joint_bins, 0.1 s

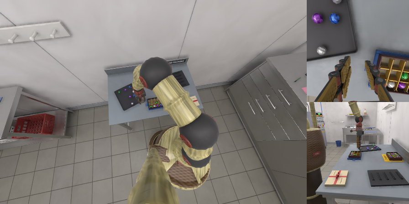R joints -50 26 42 88 -1 24 15, 367 406 70, -1 -2 -100, 59 -81 1, 34. Torso joints 414. Base. Camera 31 212 999, 35 8 -93, 24 -97 0

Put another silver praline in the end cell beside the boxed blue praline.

122 135 124 119 128 134 134 65 128 128 128 128
